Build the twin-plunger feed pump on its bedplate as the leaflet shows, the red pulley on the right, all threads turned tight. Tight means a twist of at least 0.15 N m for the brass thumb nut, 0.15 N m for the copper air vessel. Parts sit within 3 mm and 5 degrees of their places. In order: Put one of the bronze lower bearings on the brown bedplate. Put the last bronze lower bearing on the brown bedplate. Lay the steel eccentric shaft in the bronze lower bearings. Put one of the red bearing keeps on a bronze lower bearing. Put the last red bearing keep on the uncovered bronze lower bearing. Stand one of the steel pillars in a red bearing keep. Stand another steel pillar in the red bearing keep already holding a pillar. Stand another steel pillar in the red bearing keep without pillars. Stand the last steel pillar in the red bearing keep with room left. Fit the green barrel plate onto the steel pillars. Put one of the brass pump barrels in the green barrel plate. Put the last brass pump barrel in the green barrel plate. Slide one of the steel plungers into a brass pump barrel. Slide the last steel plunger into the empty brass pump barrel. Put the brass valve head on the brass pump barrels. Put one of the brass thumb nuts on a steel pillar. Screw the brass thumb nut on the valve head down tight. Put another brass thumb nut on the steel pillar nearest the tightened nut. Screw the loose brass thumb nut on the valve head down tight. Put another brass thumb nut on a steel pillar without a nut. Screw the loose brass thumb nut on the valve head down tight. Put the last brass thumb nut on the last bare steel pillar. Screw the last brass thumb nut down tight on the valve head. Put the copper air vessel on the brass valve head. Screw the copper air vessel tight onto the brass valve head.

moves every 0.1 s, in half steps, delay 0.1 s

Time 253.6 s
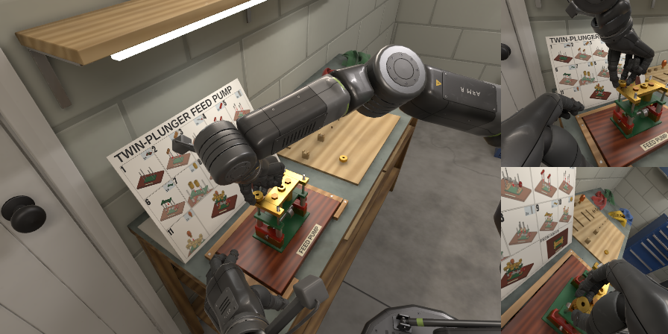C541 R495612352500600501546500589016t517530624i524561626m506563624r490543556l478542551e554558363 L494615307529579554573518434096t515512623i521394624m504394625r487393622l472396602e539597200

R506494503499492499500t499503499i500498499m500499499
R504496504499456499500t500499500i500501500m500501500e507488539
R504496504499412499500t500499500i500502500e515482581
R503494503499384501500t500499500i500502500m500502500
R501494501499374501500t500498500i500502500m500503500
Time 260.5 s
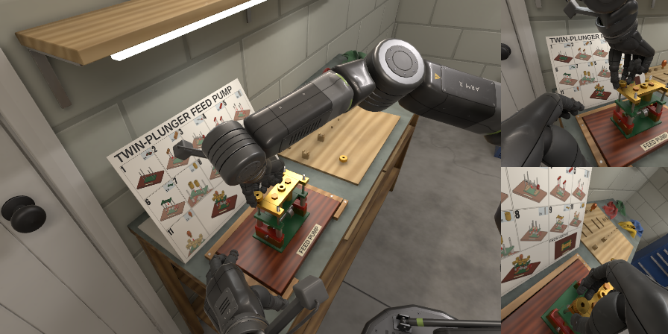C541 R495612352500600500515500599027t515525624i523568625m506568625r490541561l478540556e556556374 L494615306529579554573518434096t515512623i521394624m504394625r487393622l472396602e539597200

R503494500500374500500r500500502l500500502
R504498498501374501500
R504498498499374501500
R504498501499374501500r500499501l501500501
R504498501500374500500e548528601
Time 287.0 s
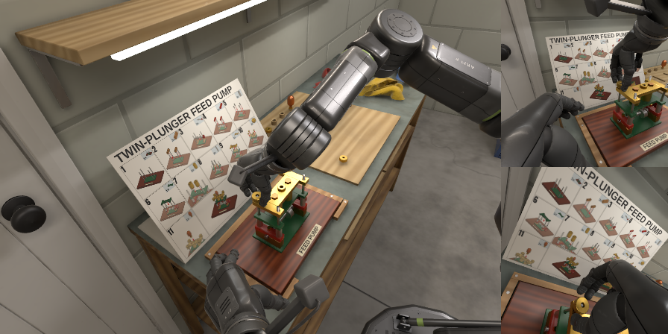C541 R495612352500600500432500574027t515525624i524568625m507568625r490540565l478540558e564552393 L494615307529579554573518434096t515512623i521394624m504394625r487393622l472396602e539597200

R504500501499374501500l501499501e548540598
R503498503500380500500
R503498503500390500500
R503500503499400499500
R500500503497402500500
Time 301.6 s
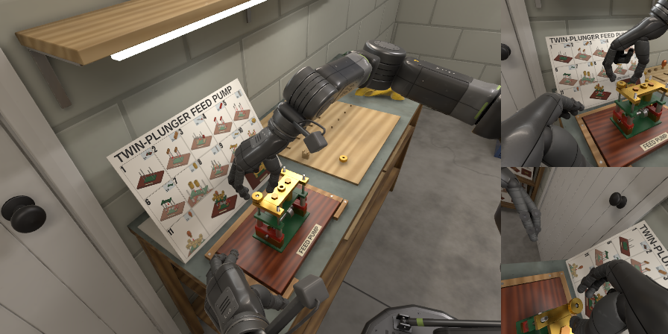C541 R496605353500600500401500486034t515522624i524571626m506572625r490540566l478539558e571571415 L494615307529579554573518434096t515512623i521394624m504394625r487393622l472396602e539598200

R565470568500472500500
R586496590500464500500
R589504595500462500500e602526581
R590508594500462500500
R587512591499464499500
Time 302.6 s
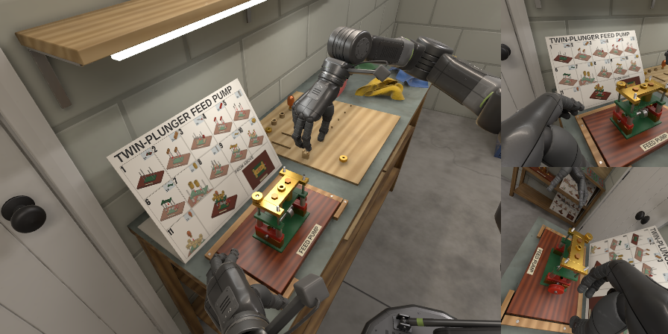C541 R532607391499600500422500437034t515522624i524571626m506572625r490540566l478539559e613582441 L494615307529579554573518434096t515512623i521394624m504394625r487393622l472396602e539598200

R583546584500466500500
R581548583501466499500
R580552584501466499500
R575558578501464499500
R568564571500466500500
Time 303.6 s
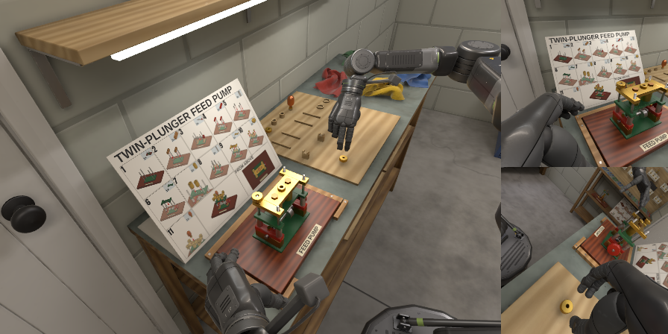C541 R562636422500600500456500410034t515522624i524571626m506572625r490540566l478539559e645588442 L494615307529579554573518434096t515512623i521394624m504394625r487393622l472396602e539598200

hold
hold
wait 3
R500496497
hold
hold
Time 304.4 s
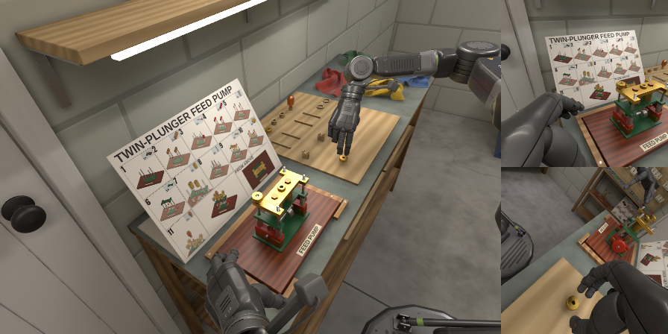C541 R562638422500600500456500410034t515522624i524571626m506572625r490540566l478539559e646588442 L494615307529579554573518434096t515512623i521394624m504394625r487393622l472396602e539598200

hold
R498510490
R496522483
R496530483
R500528492
R501528496
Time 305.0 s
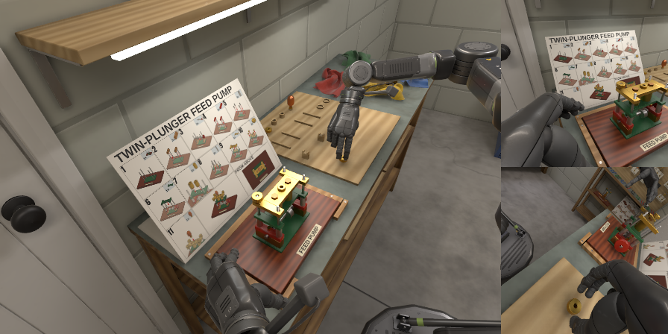C541 R561643420500600500456500410034t515522624i524571626m506572625r490540566l478539559e645589442 L494615307529579554573518434096t515512623i521394624m504394625r487393622l472396602e539598200

R503524497
R501514499
R501504499501502501500
hold
hold
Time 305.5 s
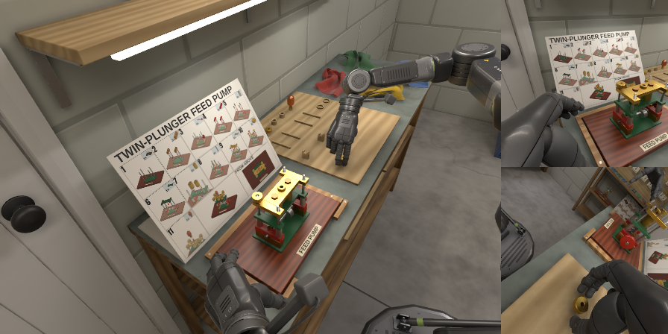C541 R561647420500600500456500410034t515522624i524571626m506572625r490540566l478539559e645589442 L494615307529579554573518434096t515512623i521394624m504394625r487393622l472396602e539598200

R501498499
Rt500505500i500494500m500495500
hold
Rt500505500i500494500m500495500
Rt500505500i500494500m500495500
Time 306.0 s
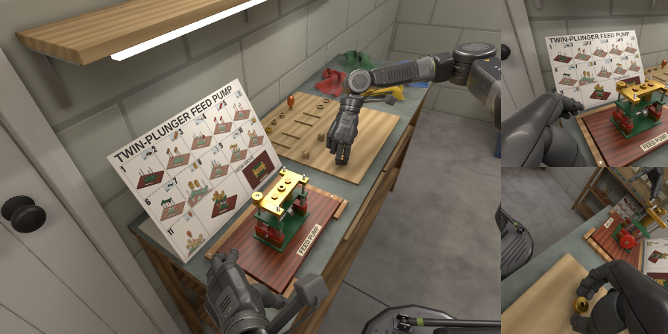C541 R561647420500600500456500410024t515527624i524565626m506567625r490540566l478539559e645589442 L494615307529579554573518434096t515512623i521394624m504394625r487393622l472396602e539598200

Rt500504500i500494500m500495500
Rt499505500i500494500m500495500
Rt500499500i500499500m500495500
Rt500503499i500497499m500499499
Rt501508497i499495498m500498498r500500499l501500499
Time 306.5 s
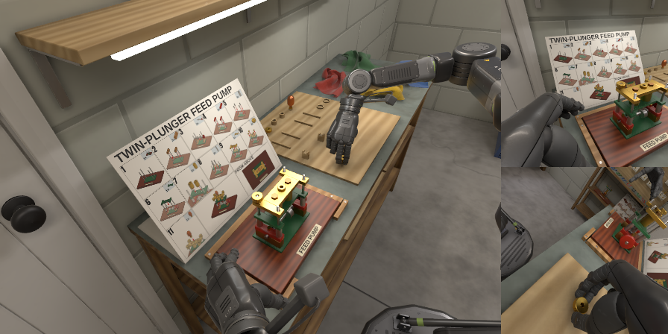C541 R561647420500600500456500410019t515527625i524561626m506562626r490540566l478539559e645589442 L494615307529579554573518434096t515512623i521394624m504394625r487393622l472396602e539598200

Rt501512497i499495498r500500497l501500497
R501488499t501510498m500497499
R501468499i499495498r500500497
R498442496i499494498m500496499r500500497l500500498
R495420490l500500498
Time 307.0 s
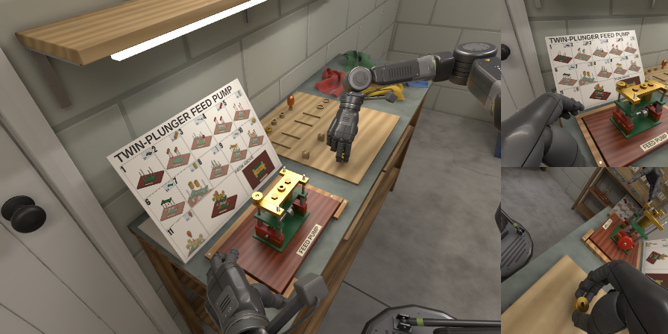C541 R561642420500600500456500410017t515530624i524561625m506562625r490540562l479539556e645588442 L494615307529579554573518434096t515512623i521394624m504394625r487393622l472396602e539598200

R482412472500494500500t501510498r500500497l501501498
R464414445500486500500r500500497l501501498e444500508
R446424423500480500500t502510497l500501498e414498508
R437432412500480500500m500496498r500501498l500500498e398494504
R437438409499480499500
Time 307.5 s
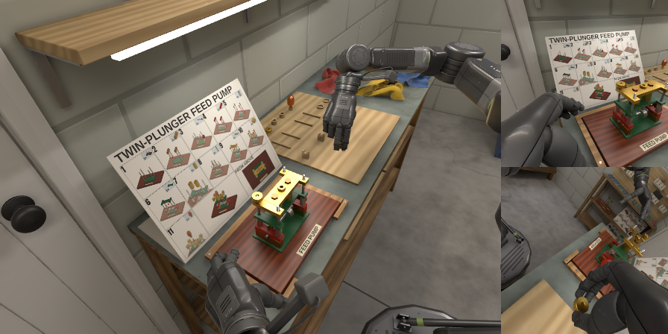C541 R552623407499600501465500406017t515530624i524561625m506562625r491540558l479540552e631588443 L494615307529579554573518434096t515512623i521394624m504394625r487393622l472396602e539598200

R437442406499480499500r499501498l500501499
R437442406500478500500
R434446404500478503500
R432452405499478501500r500502499l500501499e385478465
R432458402500478500500
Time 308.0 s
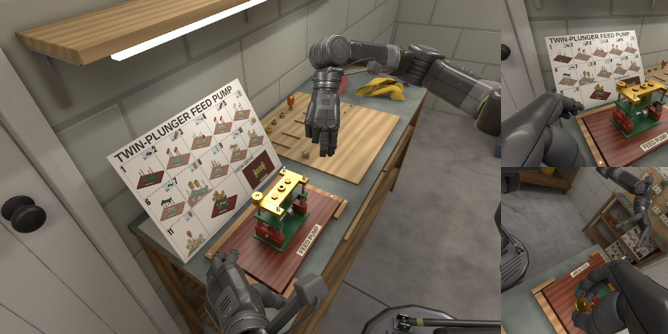C541 R535611385500600500483500402017t516530624i524561625m506562625r490541556l478542551e603585438 L494615307529579554573518434096t515512623i521394624m504394625r487393622l472396602e539598200

R431464401500478500500t501511497i499493498
R429470400501478501500t501512497m500496498
R431476401499478501500e394480427
R429478400499476501500e400478416
R431484401499476501500m500495499e406480408
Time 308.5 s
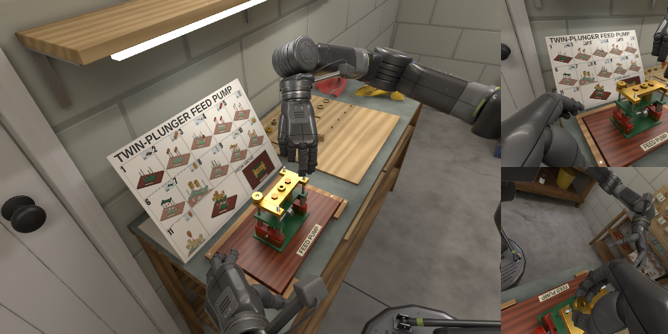C541 R518604361500600500502500400016t515530624i524561626m506562625r490543556l478542551e577580422 L494615307529579554573518434096t515512623i521394624m504394625r487393622l472396602e539598200

R431488401500476503500
R444502419501482501500
R461518442500488503500
R482526472
R495516493499498501500
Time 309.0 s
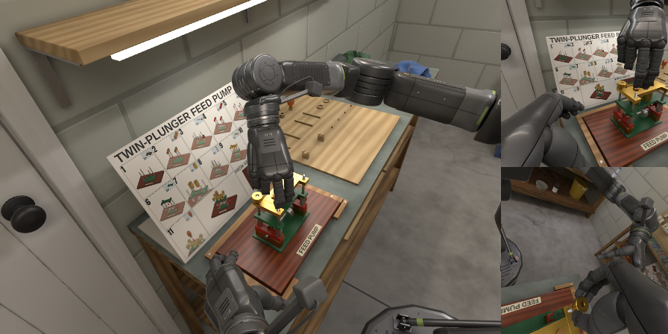C541 R506605344500600500515500401016t515530624i524561626m506562625r490543556l478542551e563578405 L494615306529579554573518434096t515512623i521394624m504394625r487393622l472396602e539598200

hold
R503498503
hold
R501500501
R503504506497500500500
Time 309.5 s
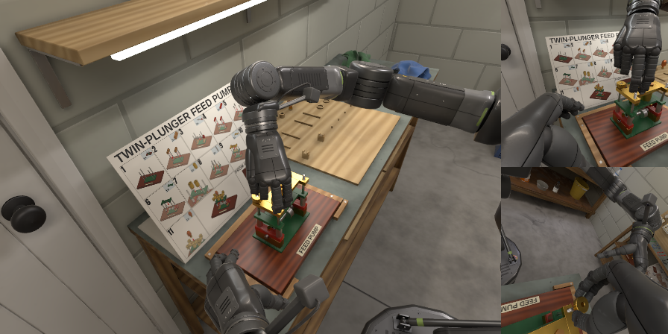C541 R505607343500600500516500401016t515530624i524561626m506562625r490543556l478542551e562579404 L494615307529579554573518434096t515512623i521394624m504394625r487393622l472396602e539598200

R503510508494500500500
R503514508
R504516504
R504516501499500499500
R503516500
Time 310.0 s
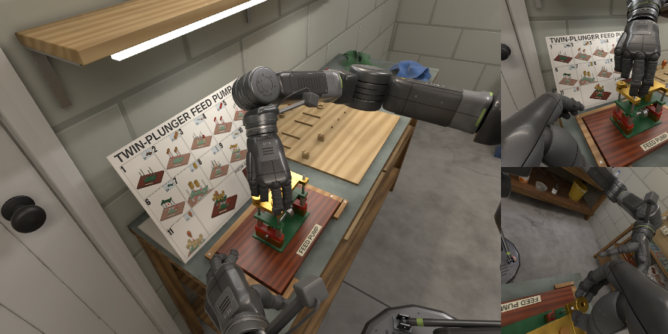C541 R506610344500600497516498401016t515530624i524561626m506562625r490543556l478542551e562582406 L494615307529579554573518434096t515512623i521394624m504394625r487393622l472396602e539598200

R501508499503500500500t503512497i498493498m500495497
R501502499507508501500
R501498499507542501500e520486529
R500498500503582500500
R501498501499608501500e555472567
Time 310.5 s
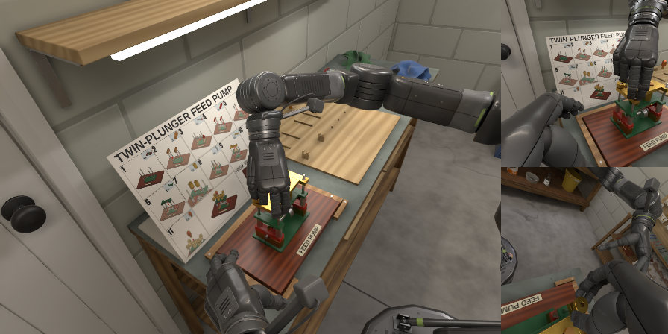C541 R505612344500600501491501400016t517529625i524561626m507561624r490543556l478542551e566581411 L494615307529579554573518434096t515512623i521394624m504394625r487393622l472396602e539598200

R501498501499612501500
R503498500499608501500
R501500499497602500500t500513496m499496499
R501498499497600500500
R501498499499602501500e498446482
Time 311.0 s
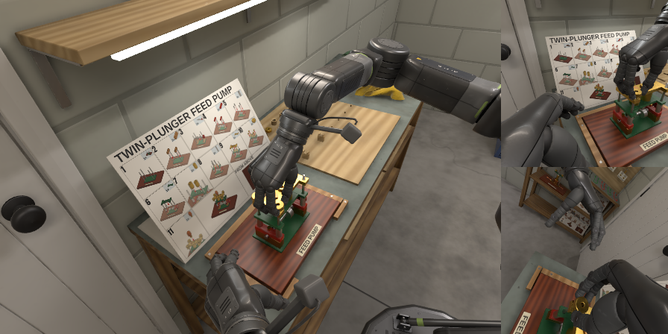C541 R506612344500600500418500443016t515529624i524560626m506561625r490543556l478542551e575571419 L494615307529579554573518434096t515512623i521394624m504394625r487393622l472396602e539598200

R501500499500606500500
R500500500500610500500
R501498501500614500500e462450429
R501498501501616499500
R501498501501616499500
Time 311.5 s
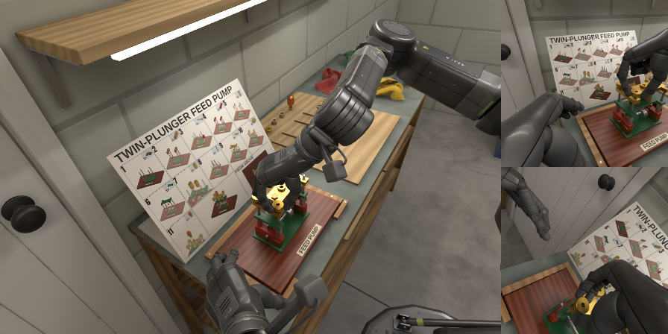C541 R505612344500600499404500530016t514530624i524560625m506562625r490543556l478542551e569559407 L494615307529579554573518434096t515512623i521394624m504394625r487393622l472396602e539598200

R503500500501616499500e451480403
R503500500501614499500t504513497
R503500500501616499500e467468391
R504500501500616497500e480458389
R504498498501616499500e481474393
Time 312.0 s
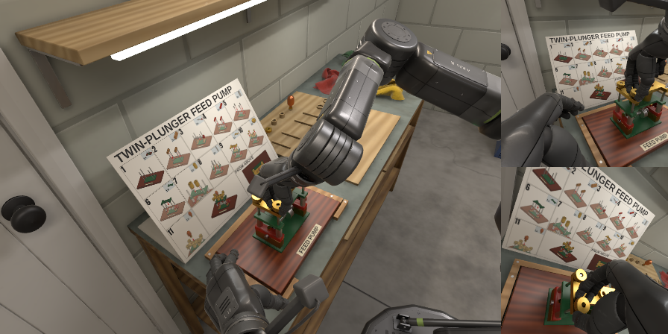C541 R505612344499600500459500591016t514530624i524560625m506562625r490543556l478542551e560556389 L494615307529579554573518434096t515512623i521394624m504394625r487393622l472396602e539598200

R504500498500616497500
R504500498500616497500e475526420
R504500498499592499500e487510434
R504498498499552499500
R504498498
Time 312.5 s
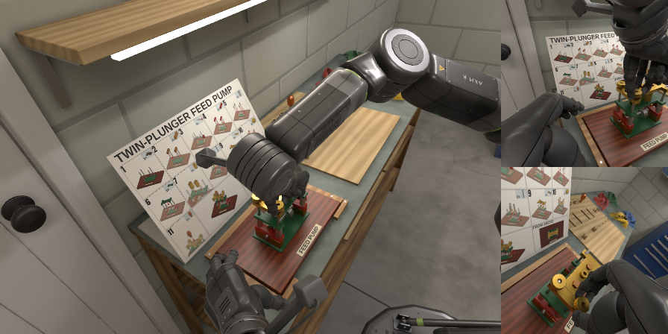C541 R505612344499600501545500590016t515531624i524561626m506563625r490543556l478542551e556554367 L494615307529579554573518434096t515512623i521394624m504394625r487393622l472396602e539598200

hold
hold
R503498500t502509498i499494499m500496499
R501496501500492500500t501503499i500498499m500499499
R503496503500454500500t500499500i500500499m500501500e501500528
R501496501500410500500t500499500i500501500m500501500e508500562
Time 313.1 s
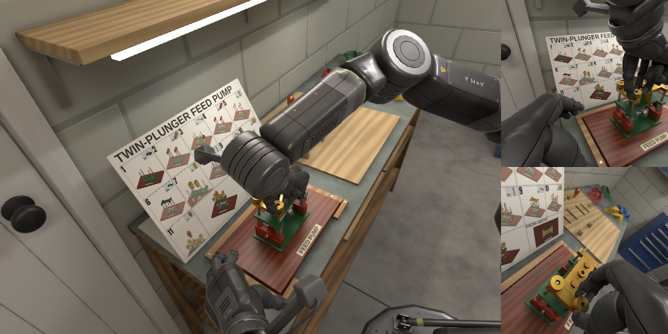C541 R505612344500600500542500591017t515530624i524562626m506563625r490543556l478542551e556554369 L494615307529579554573518434096t515512623i521394624m504394625r487393622l472396602e539598200

R501496501500382500500t500498500i500502500m500502500e526474575
R501496501500376500500t500498500i500502500m500502500
R504496501500374500500t500495500i500506500m500504500r500499501l500499501
R504498498500374500500r500497503l501497503
R503498500499374501500t500499500m501502500r500498506l500499504
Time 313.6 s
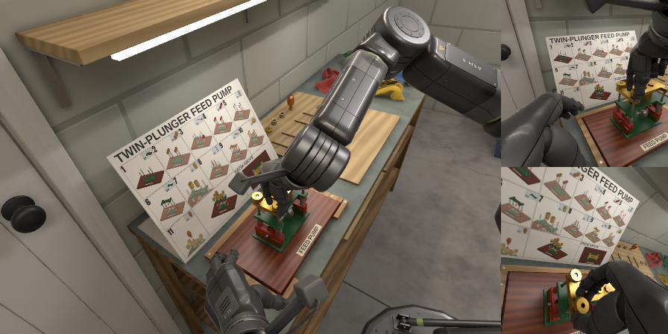C541 R505612344500600500449500586026t515525624i524567626m506567625r490542556l478542551e564549389 L494615306529579554573518434096t515512623i521394624m504394625r487393622l472396602e539598200

R503498500499374501500i500501500r500499504l501498504e547520608
R504498501500376500500r500500503l500499505
R504498501500376500500r500500502e547544597
R503498503500384500500r500500502l500500504
R502498504497392500500r500500502l501500502
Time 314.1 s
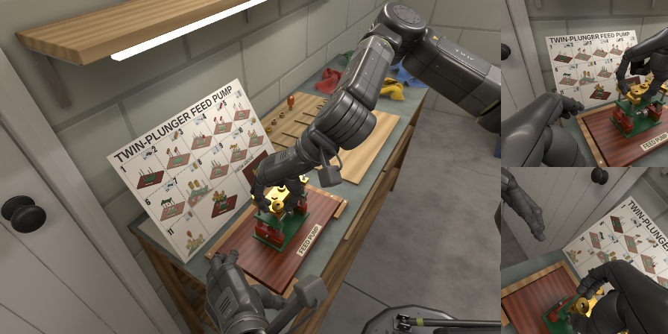C541 R505612344500600501400500509028t516525624i524569626m506568625r490540562l478539557e572554408 L494615307529579554573518434096t515512623i521394624m504394625r487393622l472396602e539598200

R502498504497398500500r500500502e516556545
R500498503497402500500r500500502
R501498501499404499500r500500502e484578512
R501498501499398499500e464608494
R501500501499394499500e451608471
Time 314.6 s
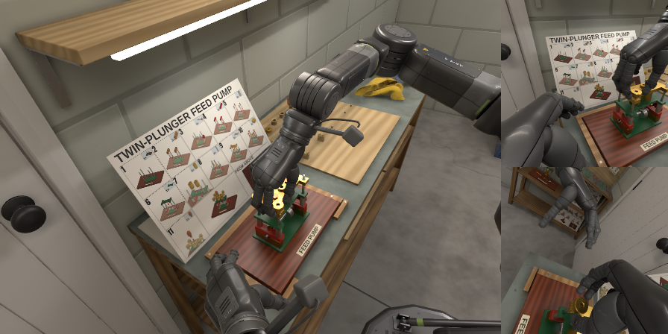C541 R506611344500600501427500431028t516525624i524569626m506568625r490540565l479539559e575568418 L494615307529579554573518434096t515512623i521394624m504394625r487393622l472396602e539598200

R503500503500386500500
R504500501500380500500
R504498498499404501500
R503498497499446501500
R503498503500484500500
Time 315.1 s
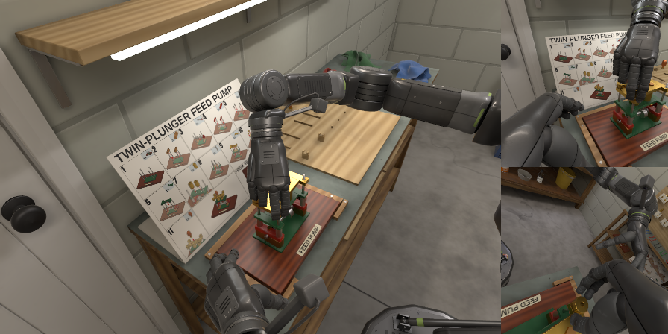C541 R506611344500600499513499401028t516525624i524569626m506568625r490540566l479539559e562584406 L494615307529579554573518434096t515512623i521394624m504394625r487393622l472396602e539598200

hold
R503498503
Rt499504500i500495500m500497500
Rt499505500i500494500m500495500
R503498503501500501500t500502500i500497500m500498500
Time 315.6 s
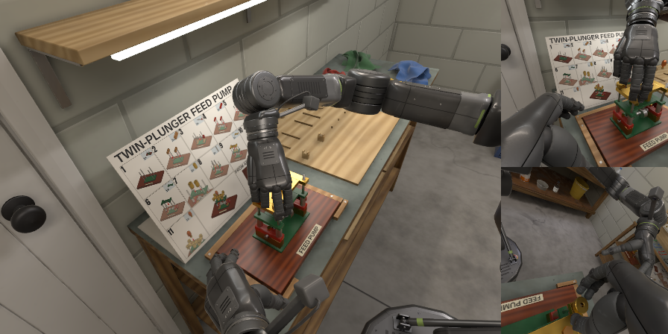C541 R506611344500600499515499401024t515527625i524566626m506567625r490540566l479539559e562584405 L494615307529579554573518434096t515512623i521394624m504394625r487393622l472396602e539598200

Rt500505499i499497499m500498499r500500499
R503498503500510500500t501510497i499496498m500497498r500500497l500500498
R503498500500552500500t501515495i499493497m499494497e526494537
R503498500500592500500t502515495r500500497l501500497
R503496500499614501500t502516495i499493498m500495498r500500497
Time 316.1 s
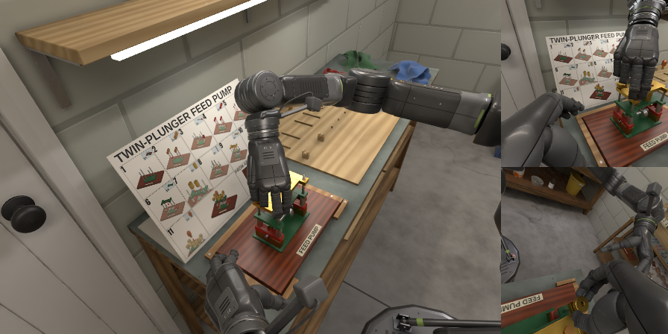C541 R506612344500600501504501400017t515530624i524562625m506563624r490540564l479539558e564584408 L494615307529579554573518434096t515512623i521394624m504394625r487393622l472396602e539598200

R503496500499612501500t502515496r500500497l501501497e547468552
R501496499499610501500t502514496r500500497
R501496499499608499500r500500497l500500498
R501496499497608500500l500500498
R501496499500608500500r500501498l500500498e485472478
